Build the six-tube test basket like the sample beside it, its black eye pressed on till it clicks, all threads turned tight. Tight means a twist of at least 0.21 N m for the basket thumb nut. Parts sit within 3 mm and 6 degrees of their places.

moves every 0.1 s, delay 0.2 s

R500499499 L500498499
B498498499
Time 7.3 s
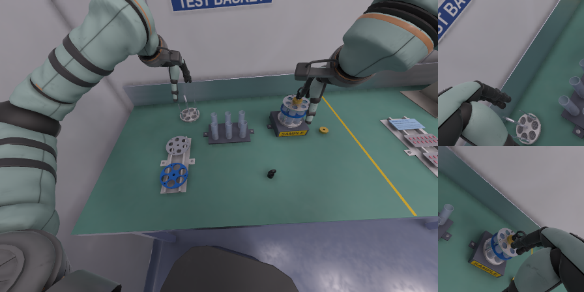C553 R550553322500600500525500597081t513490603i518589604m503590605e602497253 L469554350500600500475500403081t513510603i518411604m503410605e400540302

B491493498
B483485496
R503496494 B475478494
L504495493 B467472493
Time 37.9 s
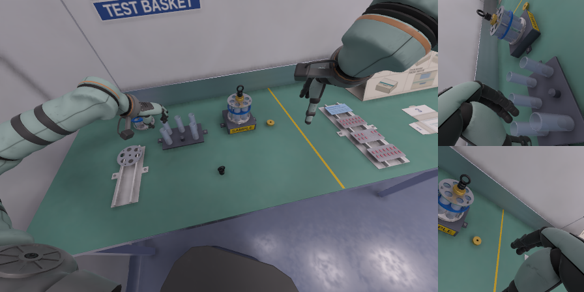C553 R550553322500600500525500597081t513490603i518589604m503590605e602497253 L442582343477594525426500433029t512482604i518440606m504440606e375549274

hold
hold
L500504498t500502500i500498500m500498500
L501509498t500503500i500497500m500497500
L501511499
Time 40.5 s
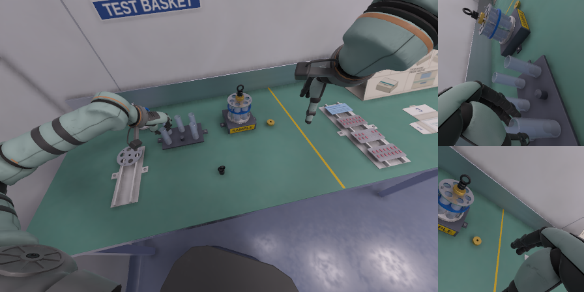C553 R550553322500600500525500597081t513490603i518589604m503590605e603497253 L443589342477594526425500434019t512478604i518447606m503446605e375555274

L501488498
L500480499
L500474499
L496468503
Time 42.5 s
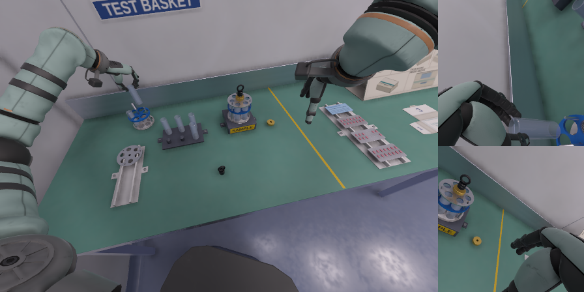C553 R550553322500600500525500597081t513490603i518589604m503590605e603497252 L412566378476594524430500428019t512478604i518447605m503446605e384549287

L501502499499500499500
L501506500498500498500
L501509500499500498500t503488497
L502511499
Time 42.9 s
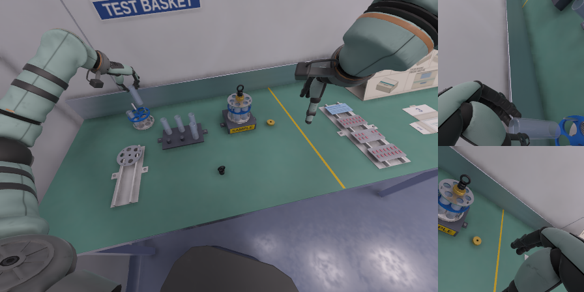C553 R550553322500600500525500597081t513490603i518589604m503590605e603497253 L412568379477594523430500428019t512478604i518447605m503446605e384549288

L501514498
L500515498500500500500
L500516499
L501517499
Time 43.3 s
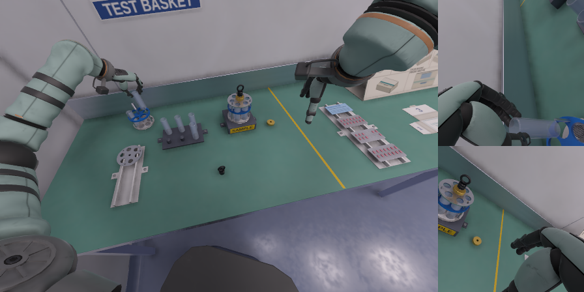C553 R550553322500600500525500597081t513490603i518589604m503590605e603497253 L413574379478595522430501428019t513478604i518447605m503447605e384552287

L501518498
L501518498t500487497
L501518498
L501516499
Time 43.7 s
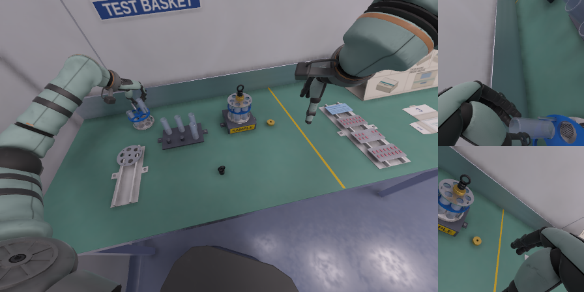C553 R550553322500600500525500597081t513490603i518589604m503590605e603497253 L413583379478595522430501428019t513478604i518447605m503447605e384556286

L500512499
L500507499
L501503498
hold
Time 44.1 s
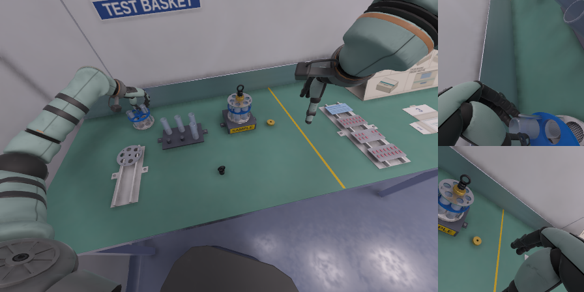C553 R550553322500600500525500597081t513490603i518589604m503590605e603497253 L412590379478595522430501428019t512478604i518447605m503447605e384560285

hold
hold
Lt501494499i499504499m500502499
Lt500501500i500501500m500501500
Li500499500m500499500
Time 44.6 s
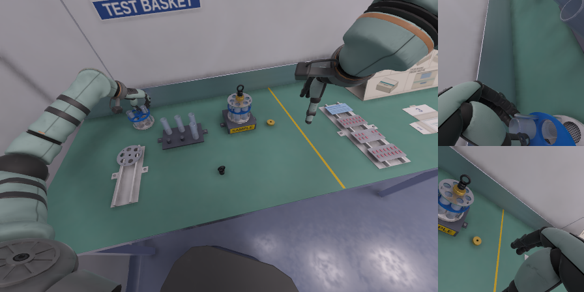C553 R550553322500600500525500597081t513490603i518589604m503590605e603497253 L413591379478595522430501428019t512478604i518447605m503447605e384561285

Lt500501500i500498500m500498500
Lt500501500i500497500m500497500
Lt500502500i500497500m500497500
Lt500503500i500495500m500495500
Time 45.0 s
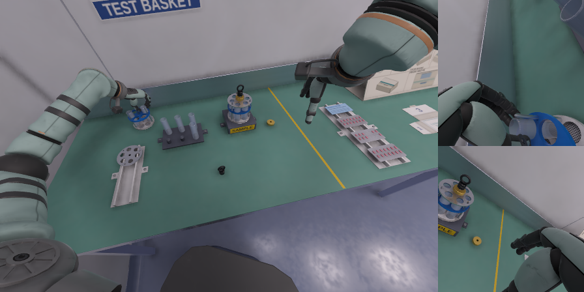C553 R550553322500600500525500597081t513490603i518589604m503590605e603497253 L413590379478595522430501428023t512480605i518445606m503445606e384561285

Lt501501500
hold
hold
hold
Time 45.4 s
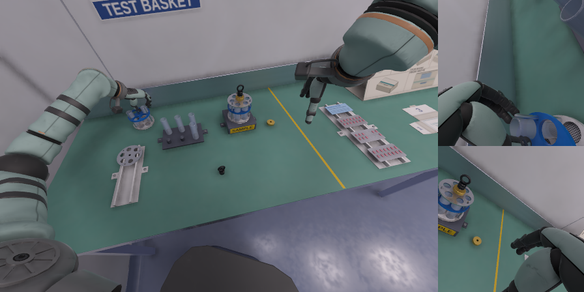C553 R550553322500600500525500597081t513490603i518589604m503590605e603497253 L413590379478595522430501428030t513482605i518440606m503440606e384561285

hold
L500495499
L500489499
L501482498
L501476498i499500500
L504471496499500499500
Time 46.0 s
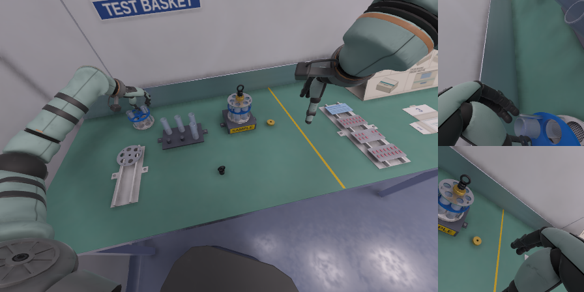C553 R550553322500600500525500597081t513490603i518589604m503590605e603497253 L413588379478595522430501428030t513482605i518440606m503440606e384560285

L510468491497500498500
L518475484496500496500
L528490476494500493500
L534502471492500491500
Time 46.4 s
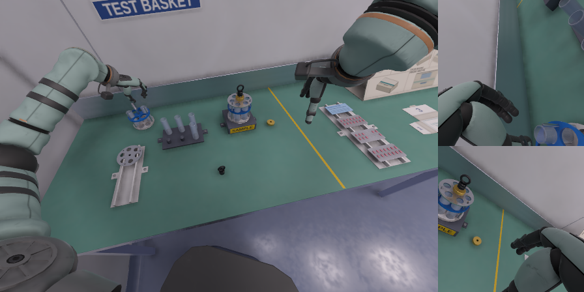C553 R550553322500600500525500597081t513490603i518589604m503590605e603497253 L416576376480596520430500428030t513482605i517440606m503440606e384554286

L536506470491500491500
L534508471491500492500
L532508473492500492500e500508498
L525508478494500493500
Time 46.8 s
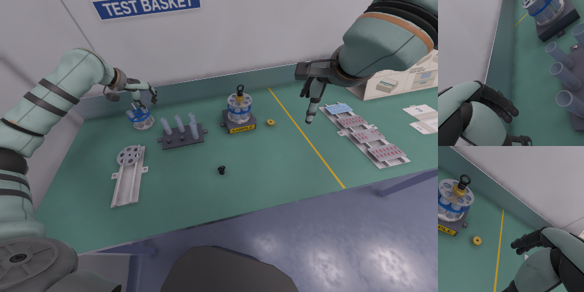C553 R550553322500600500525500597081t513490603i518589604m503590605e603497253 L430577364491599508431500428030t513482605i517440606m503440606e382552284

L516508486496500496500
L508505492498500498500
hold
L501499498
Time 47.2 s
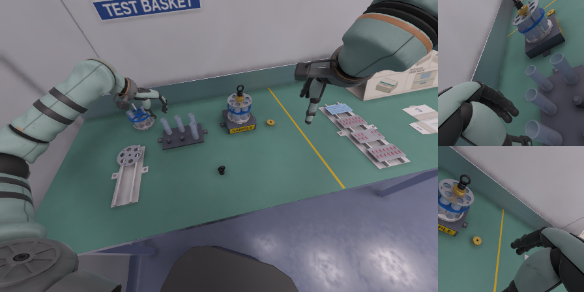C553 R550553322500600500525500597081t513490603i518589604m503590605e603497253 L439582356499600500431500428030t513482605i517440606m503440606e381554283

hold
hold
L501503499t500503500i500497500m500497500
L501508499
L501510499t500502500
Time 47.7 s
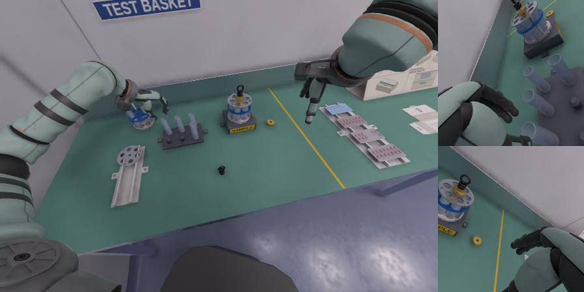C553 R550553322500600500525500597081t513490603i518589604m503590605e603497253 L440582356500600500431500428030t513482605i517440606m503439606e381555282

L502510499
L501509499
L501507499
L501503498
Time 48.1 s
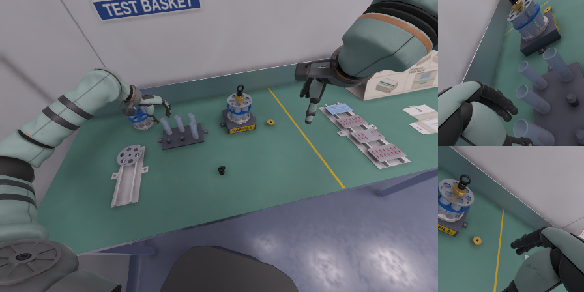C553 R550553322500600500525500597081t513490603i518589604m503590605e603497253 L440587356500600500431500428035t513484605i517437606m503437606e381557282

hold
hold
Lt500496500i500504500m500504500
Lt500494500i500506500m500506500
Lt500494500i500507500
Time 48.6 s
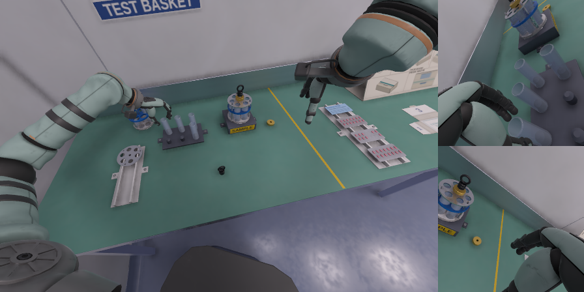C553 R550553322500600500525500597081t513490603i518589604m503590605e603497253 L440589356500600500431500428035t513484605i517437606m503437606e381558282

Lt500495500i500507500m500506500
Lt500495500i500507500m500506500
Lt500498500m500506500
Li500503499m500501499
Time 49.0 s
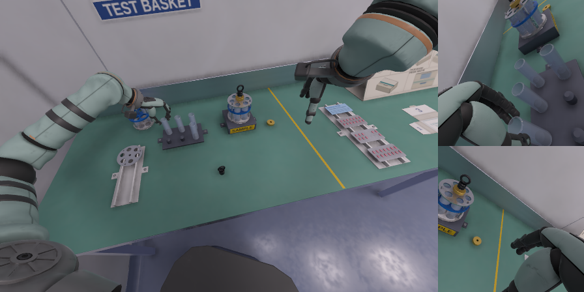C553 R550553322500600500525500597081t513490603i518589604m503590605e603497253 L440589356500600500431500428022t513478605i517444606m503443606e381558282

Lt501493498i500505498m500501499
Lt501488497i500506498m500502499
Lt501487496i500508497m500503498
hold
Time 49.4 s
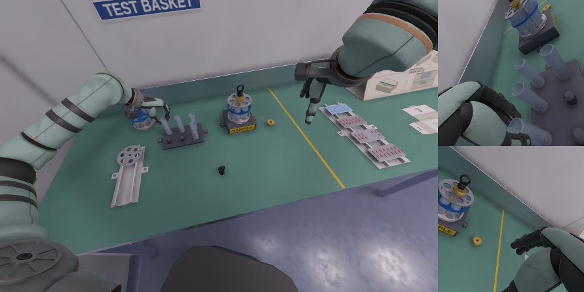C553 R550553322500600500525500597081t513490603i518589604m503590605e603497253 L440589356500600500431500428020t513479605i518447606m503446605e381558282

Lt501488497i499509498m501505499
hold
hold
L500497499
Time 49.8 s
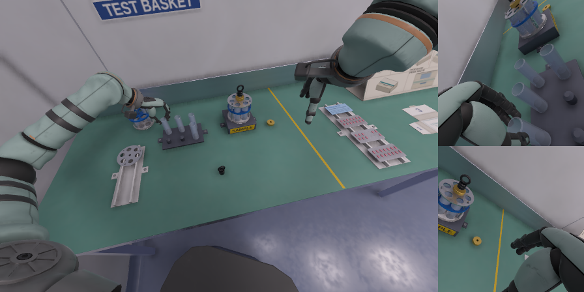C553 R550553322500600500525500597081t513490603i518589604m503590605e603497253 L440589356500600500431500428018t513477604i518447605m503446605e381558282

L500491499
L501485499
L501479499
L498474499
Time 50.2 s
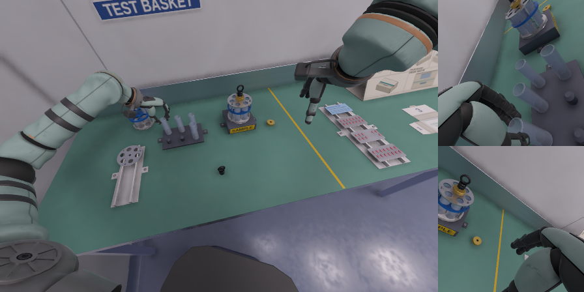C553 R550553322500600500525500597081t513490603i518589604m503590605e603497253 L440588356500600500431500428018t512478605i518447606m504446606e381558282

L486472503500501500500
L472471508500502500500
L465472510
L462473511500501500500
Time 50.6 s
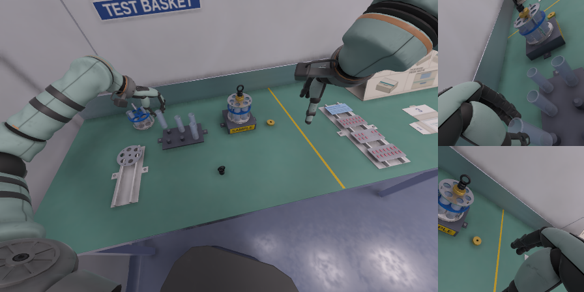C553 R550553322500600500525500597081t513490603i518589604m503590605e602497253 L437578357500600500430500428018t512478605i518447606m504446606e380552283

L461476512500502500500
L460479512
L461487511500502501500
L466495510
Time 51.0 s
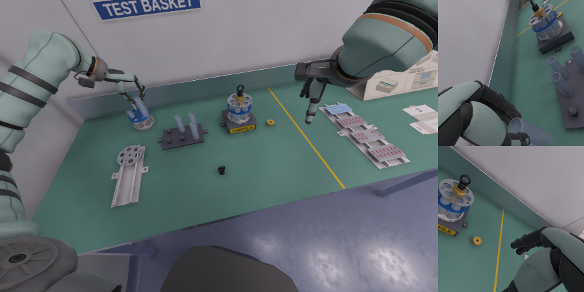C553 R550553322500600500525500597081t513490603i518589604m503590605e603497253 L421567363501600500428500430018t512478605i518447606m504446606e380546283

L477502507
L489506503
L496504500
hold
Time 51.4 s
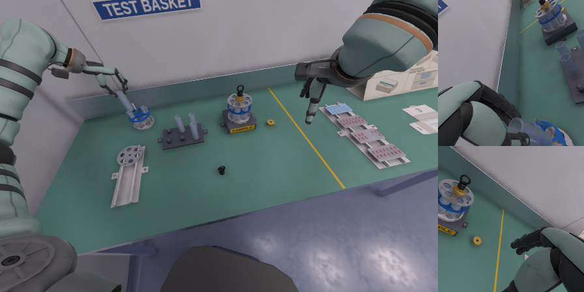C553 R550553322500600500525500597081t513490603i518589604m503590605e603497253 L406565367501600500427500432018t512478605i518447606m504446606e382545285

Lt503488497i500508497m500504498
hold
L501499498
L502502498501500499500
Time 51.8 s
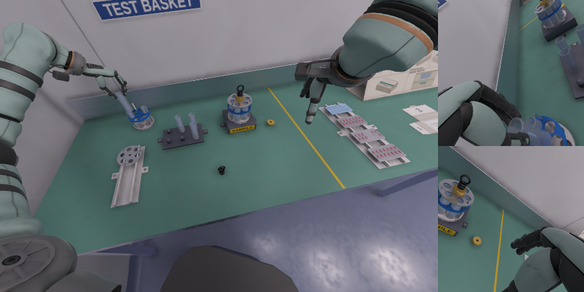C553 R550553322500600500525500597081t513490603i518589604m503590605e603497253 L405566368500600500427500432018t513478605i518447606m504446606e382546285

L502505499
L502509499501501499500
L502512499501501499500
L501514498
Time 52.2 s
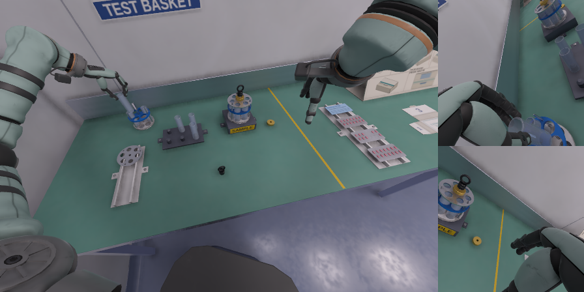C553 R550553322500600500525500597081t513490603i518589604m503590605e603497253 L406568368501600501427501431018t514478605i518447606m504447605e382547284

L500515498
L501516498t500487497m500503499
L501517499
L500518498
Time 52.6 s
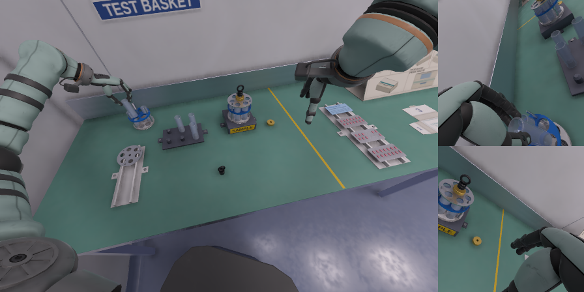C553 R550553322500600500525500597081t513490603i518589604m503590605e603497253 L406575368502600501427502432018t514478605i518447606m504447605e381550283

L501518498
L501517498e503515501
L501515499
L500512499
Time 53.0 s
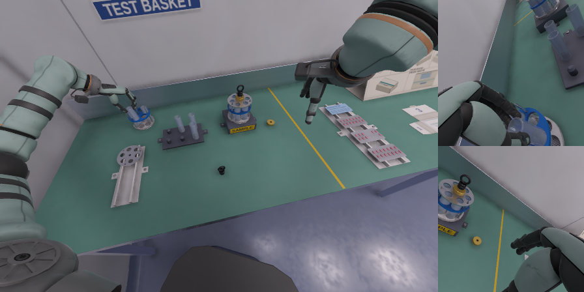C553 R550553322500600500525500597081t513490603i518589604m503590605e603497253 L406583368502600501427502432018t513477605i518447606m503446605e381555282

L500507498
L501503498
hold
hold
